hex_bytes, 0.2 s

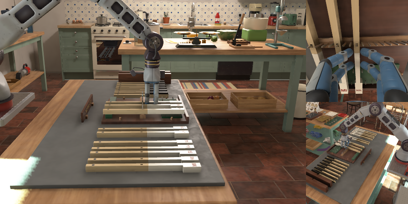R -4 405 1254, -1 100 0, -3 0 100, 16, tips 18 -16 146, 18 16 146, -18 16 146, -18 -16 146. Base. Camera 1286, 0 31 95, 100 -1 0

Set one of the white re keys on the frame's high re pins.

80879C701800800800DF680080180C80080080080080880D800800800800800800
